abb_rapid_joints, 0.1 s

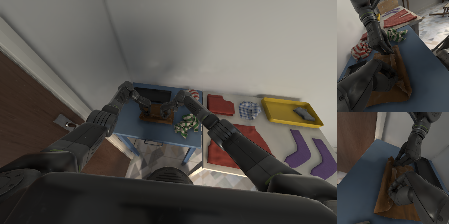R joints 48 -2 -50 41 70 -63 -48, 486 65 804, -25 4 -97, 29 96 -4, 0, tips 16 46 122, 21 56 125, 3 48 122, -11 43 56, -22 41 51. L joints 48 13 -18 32 59 -89 -85, 505 207 806, -25 1 -97, -12 99 4, 0, tips 24 -50 121, 26 -61 127, 5 -41 118, -10 -43 56, -22 -42 51. Torso joints 396. Base. Head 5 55. Camera 65 8 1477, 57 5 -82, 9 -100 0
T_ROB_R: MoveAbsJ [47.8,-2.1,-49.9,40.8,69.9,-63.1,-47.5], vmax, fine, tool0;
T_ROB_R: g_MoveTo 0.0;
T_ROB_R: Set_thumb [16.0,45.5,121.7];
T_ROB_R: Set_index [20.5,56.4,125.5];
T_ROB_R: Set_middle [2.5,47.9,121.5];
T_ROB_R: Set_ring [-10.5,42.6,56.1];
T_ROB_R: Set_little [-21.8,41.3,51.2];
T_ROB_L: MoveAbsJ [48.1,13.2,-18.2,31.7,58.6,-88.6,-84.6], vmax, fine, tool0;
T_ROB_L: g_MoveTo 0.0;
T_ROB_L: Set_thumb [23.8,-50.3,120.7];
T_ROB_L: Set_index [25.8,-61.0,126.8];
T_ROB_L: Set_middle [5.3,-40.8,117.7];
T_ROB_L: Set_ring [-10.3,-43.0,56.2];
T_ROB_L: Set_little [-21.8,-41.8,51.0];
Set_torso [395.8];
Set_base [0.0,0.0,0.0];
Set_head [5.0,54.9];

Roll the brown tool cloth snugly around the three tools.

T_ROB_R: MoveAbsJ [49.0,-2.2,-52.1,38.7,72.6,-61.8,-48.6], vmax, fine, tool0;
T_ROB_R: g_MoveTo 0.2;
T_ROB_R: Set_thumb [19.4,72.0,106.8];
T_ROB_R: Set_index [19.7,37.4,117.0];
T_ROB_R: Set_middle [5.2,38.9,116.4];
T_ROB_R: Set_ring [-10.7,42.8,55.6];
T_ROB_R: Set_little [-20.8,40.5,52.1];
T_ROB_L: MoveAbsJ [48.8,12.9,-18.3,29.7,58.5,-87.7,-85.8], vmax, fine, tool0;
T_ROB_L: Set_thumb [20.3,-74.0,106.7];
T_ROB_L: Set_index [19.4,-37.4,116.5];
T_ROB_L: Set_middle [4.8,-40.8,118.0];
T_ROB_L: Set_ring [-10.4,-43.3,56.0];
T_ROB_L: Set_little [-21.4,-41.6,51.6];
Set_base [0.1,0.0,0.0];
